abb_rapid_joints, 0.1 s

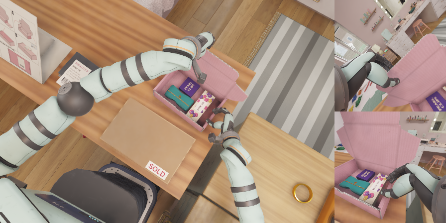R joints 35 65 -32 107 71 -46 82, 548 -227 87, 14 66 -74, 98 -19 1, 28, tips 13 19 105, 18 60 105, 5 60 104. L joints 99 4 -39 40 57 -84 62, 670 -105 266, 20 -4 -98, -96 20 -20, 28, tips 12 -19 104, 17 -60 105, 3 -60 105. Torso joints 260. Base. Camera 274 -161 976, 23 9 -97, 45 -89 2
T_ROB_R: MoveAbsJ [35.4,65.3,-32.5,107.0,71.3,-46.4,81.8], vmax, fine, tool0;
T_ROB_R: g_MoveTo 28.2;
T_ROB_R: Set_thumb [12.8,19.0,104.9];
T_ROB_R: Set_index [17.7,59.8,105.2];
T_ROB_R: Set_middle [4.6,59.9,104.1];
T_ROB_L: MoveAbsJ [99.5,3.7,-39.1,39.6,56.8,-83.7,62.5], vmax, fine, tool0;
T_ROB_L: g_MoveTo 28.3;
T_ROB_L: Set_thumb [12.3,-18.9,104.2];
T_ROB_L: Set_index [17.5,-59.6,105.2];
T_ROB_L: Set_middle [3.3,-60.0,105.3];
Set_torso [260.2];
Set_base [0.0,0.0,0.0];

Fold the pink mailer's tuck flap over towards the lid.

T_ROB_R: MoveAbsJ [35.5,65.0,-32.9,106.6,71.5,-46.6,81.6], vmax, fine, tool0;
T_ROB_R: g_MoveTo 28.1;
T_ROB_R: Set_thumb [13.0,19.0,104.9];
T_ROB_R: Set_index [17.6,59.8,105.1];
T_ROB_R: Set_middle [3.4,59.7,105.9];
T_ROB_L: MoveAbsJ [99.9,3.5,-39.2,38.7,56.6,-83.3,62.2], vmax, fine, tool0;
T_ROB_L: g_MoveTo 20.5;
T_ROB_L: Set_thumb [12.4,-23.9,104.2];
T_ROB_L: Set_index [17.5,-54.6,105.2];
T_ROB_L: Set_middle [3.3,-55.0,105.3];
Set_base [-0.2,0.1,0.0];
